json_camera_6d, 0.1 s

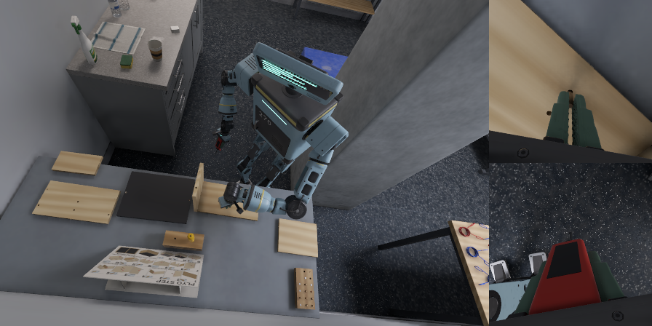R -190 -146 1788, -34 59 73, -63 -72 29, 42. L -90 237 1287, -15 49 86, -91 27 -31, 6. Base. Camera 2058, 15 -47 -87
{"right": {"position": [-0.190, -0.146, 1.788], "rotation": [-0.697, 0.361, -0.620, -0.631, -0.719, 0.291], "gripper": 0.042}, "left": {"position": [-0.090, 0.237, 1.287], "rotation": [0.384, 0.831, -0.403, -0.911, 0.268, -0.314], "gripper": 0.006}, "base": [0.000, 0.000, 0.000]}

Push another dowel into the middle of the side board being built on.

{"right": {"position": [-0.190, -0.146, 1.787], "rotation": [-0.697, 0.360, -0.620, -0.631, -0.719, 0.291], "gripper": 0.032}, "left": {"position": [-0.090, 0.240, 1.291], "rotation": [0.383, 0.831, -0.403, -0.911, 0.268, -0.314], "gripper": 0.000}, "base": [0.000, 0.000, 0.000]}
